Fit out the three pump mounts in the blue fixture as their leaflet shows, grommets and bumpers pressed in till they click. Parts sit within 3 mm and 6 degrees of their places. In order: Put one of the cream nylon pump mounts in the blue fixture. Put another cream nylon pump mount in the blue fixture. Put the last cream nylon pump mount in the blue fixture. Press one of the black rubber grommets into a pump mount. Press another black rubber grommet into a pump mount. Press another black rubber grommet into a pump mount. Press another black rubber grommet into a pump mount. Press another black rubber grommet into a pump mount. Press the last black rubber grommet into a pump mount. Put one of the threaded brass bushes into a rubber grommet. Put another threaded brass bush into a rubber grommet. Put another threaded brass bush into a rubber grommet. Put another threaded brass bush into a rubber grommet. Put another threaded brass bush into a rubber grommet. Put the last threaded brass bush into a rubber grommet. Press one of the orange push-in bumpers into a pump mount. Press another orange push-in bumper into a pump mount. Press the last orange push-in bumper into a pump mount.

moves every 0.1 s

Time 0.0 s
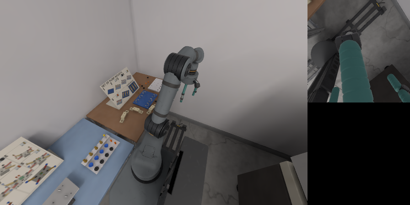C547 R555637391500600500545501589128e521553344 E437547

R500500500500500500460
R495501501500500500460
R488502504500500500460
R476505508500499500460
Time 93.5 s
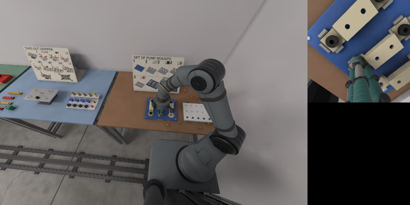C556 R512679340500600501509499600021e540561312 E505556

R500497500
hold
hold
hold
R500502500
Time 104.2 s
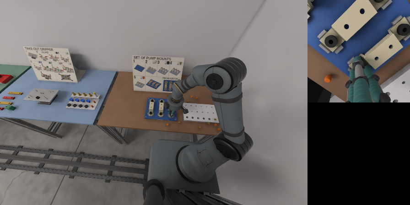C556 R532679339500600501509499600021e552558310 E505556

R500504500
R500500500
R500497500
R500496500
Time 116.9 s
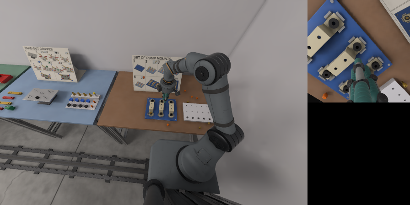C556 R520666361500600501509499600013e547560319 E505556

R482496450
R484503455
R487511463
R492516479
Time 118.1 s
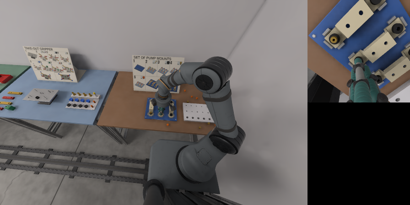C556 R512672340500600500509500600013e542558310 E505556

R500503500
R500502500
hold
hold
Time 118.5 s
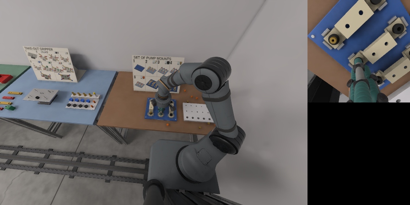C556 R512673340500600500509500600013e542558310 E505556

hold
R500503500
R500505500
R500506500
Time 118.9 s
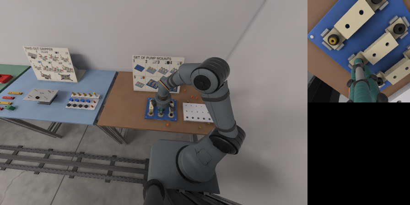C556 R512675340500600500509500600013e542559311 E505556

R500506500500500500510
R500504500500500500507
hold
hold
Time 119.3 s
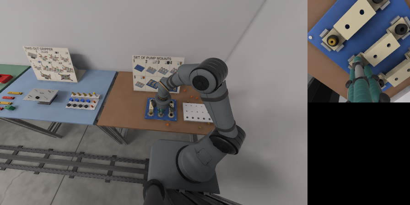C556 R512676340500600500509500600020e541560311 E505556

hold
hold
R500491500
R504484498500500500505
R521487492
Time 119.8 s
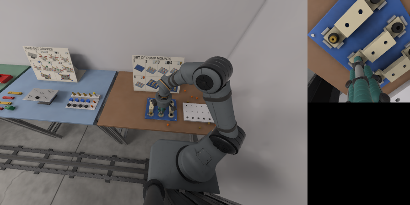C556 R514672340500600500509500600022e543558310 E505556

R540495485
R550500482
R552503481
R552504481e530494480
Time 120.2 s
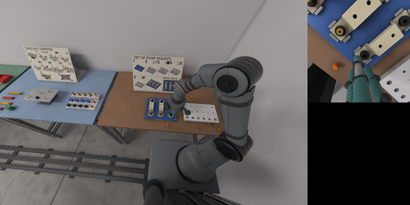C556 R535672332500600500509500600025e555553302 E505556

R553504481
R553503480
R553504480
R553504481
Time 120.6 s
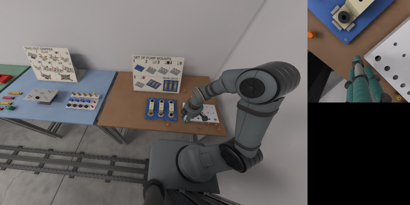C556 R557674323499600500509500600025e568550294 E505556

R553504481e527499481
R552503481e526500480
R549503482e524500484
R537503486e517501489
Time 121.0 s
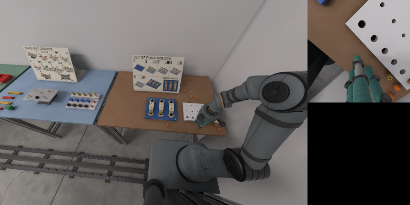C556 R578675315499600500509500600025e579549287 E505556

R524502492e511501495
R511500496e504501498
Re500500498
R500500500
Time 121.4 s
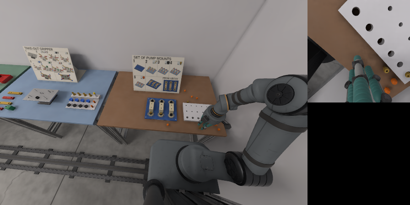C556 R583676314499600500509500600025e582550284 E505556

hold
R500501500
R498505499
R496509498
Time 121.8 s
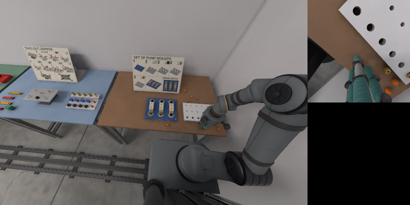C556 R583676313500600500509500600025e582551285 E505556

R497511498
R498511499
hold
R500502500
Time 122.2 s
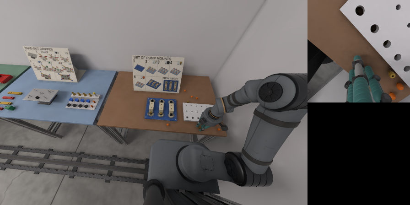C556 R582681313500600500509500600025e581553288 E505556

hold
hold
R500500500500500500475
hold
hold
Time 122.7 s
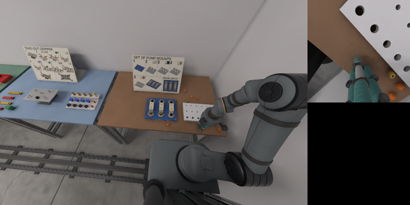C556 R582681313500600500509500600015e581553288 E505556

hold
hold
hold
hold
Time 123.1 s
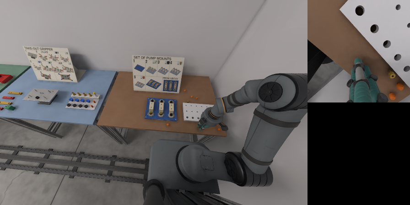C556 R582681313500600500509500600013e581553288 E505556

hold
hold
hold
R500492500
R497484501
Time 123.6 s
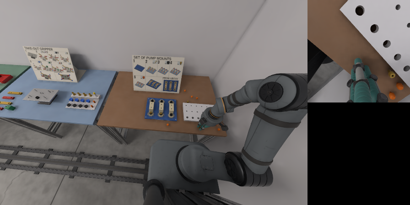C556 R582679313500600500509500600012e581552287 E505556

R485479507
R472479514
R460486521
R453494524
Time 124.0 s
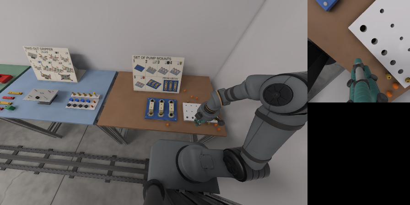C556 R574672317500600500509500600012e576548286 E505556

R451497525
R451497524
R452497524
R452498524
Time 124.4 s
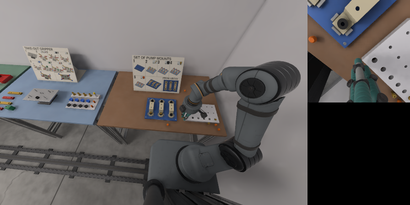C556 R551670329501600500509500600012e566550295 E505556

R454498524
R457498522e478510517
R471504515
R485509507
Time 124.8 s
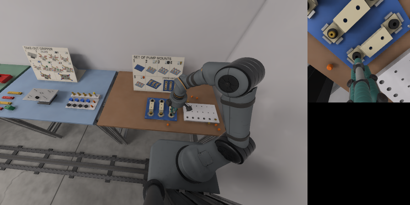C556 R534670338501600499509501600012e556554303 E505556

R496507503
hold
hold
hold
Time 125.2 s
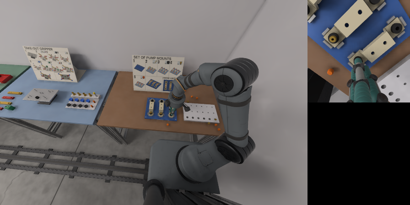C556 R532672338500600500509500600012e555555304 E505556

R500503500
R500506500
R499506499
R500504499
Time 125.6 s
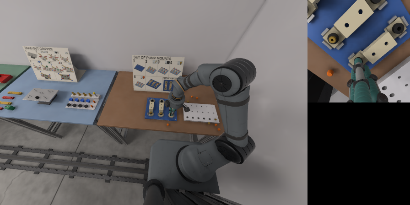C556 R532673338500600500509500600012e555556305 E505556

R500502500
hold
hold
R500500500
R500501500
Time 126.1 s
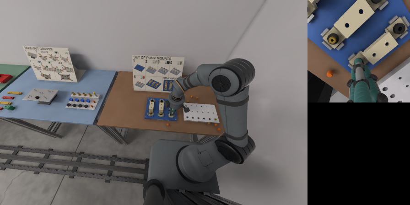C556 R532674338500600500509500600012e554556305 E505556

R500503500
R500505500
R500506500
R500506500500500500510
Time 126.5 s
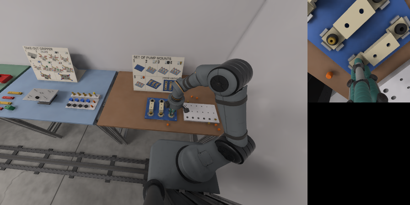C556 R532676338500600500509500600012e554557306 E505556

R500504500500500500507
R500501500
hold
hold
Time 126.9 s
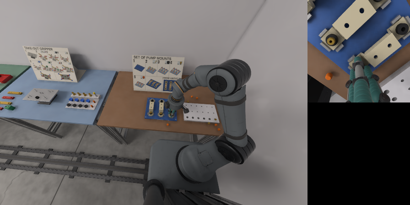C556 R532677338500600500509500600020e553558307 E505556

hold
R500492500
R501483501
R505472504500503500500
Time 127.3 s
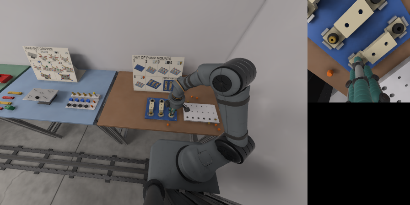C556 R533672339500600500510500600020e555556305 E505556

R511467509500509500505
R523480519500518500500
R534500528499526500500
R539512534499530500500
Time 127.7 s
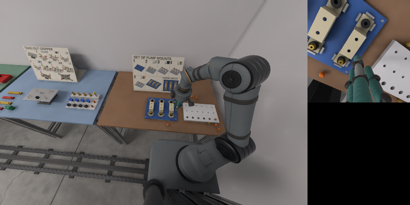C556 R543666348500600499538501592025e561553306 E505556

R540514534500531500500
R540513533501531499500
R540512533501531499500
R539513533501530499500e518520520
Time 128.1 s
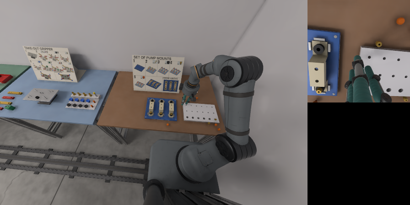C556 R560672362500600499575501566025e568560316 E505556

R536513531501528500500e518518519
R528509522501521500500e514513515
R517505515501514499500
R508503507501507499500
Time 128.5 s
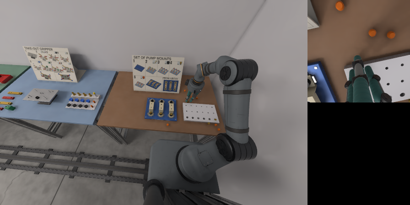C556 R570675370500600499590501543025e574566323 E505556

R502501502
hold
hold
R500504505
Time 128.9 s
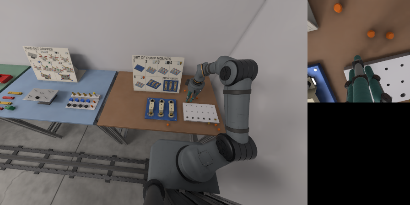C556 R571676371500600500591500542025e575566323 E505556

R501509508
R501512506
R500510502
R499506499
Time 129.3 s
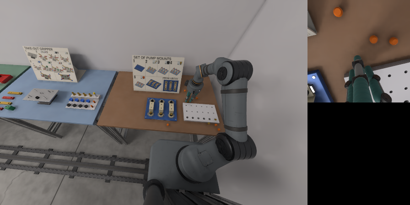C556 R571680372500600499591500542025e574569326 E505556

hold
hold
R501500501500500500492
hold
